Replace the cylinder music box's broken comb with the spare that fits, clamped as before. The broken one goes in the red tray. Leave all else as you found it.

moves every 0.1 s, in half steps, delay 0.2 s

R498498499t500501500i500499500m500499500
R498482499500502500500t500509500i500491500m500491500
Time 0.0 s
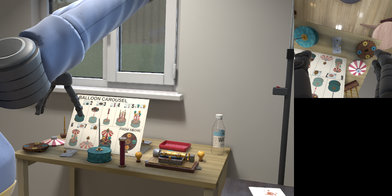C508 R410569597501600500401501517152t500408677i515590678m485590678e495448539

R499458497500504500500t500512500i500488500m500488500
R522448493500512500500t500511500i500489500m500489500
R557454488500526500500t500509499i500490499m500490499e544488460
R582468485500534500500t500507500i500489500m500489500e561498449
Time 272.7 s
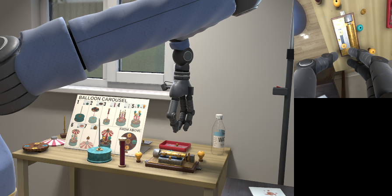C508 R532573560499600500560500580022t500477677i515521678m485521678e552465455

hold
hold
hold
hold
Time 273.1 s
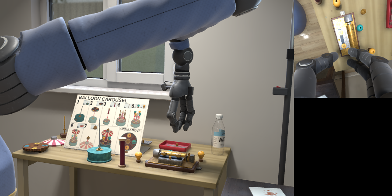C508 R532573560499600500560500580022t500477677i515521678m485521678e552465455

done
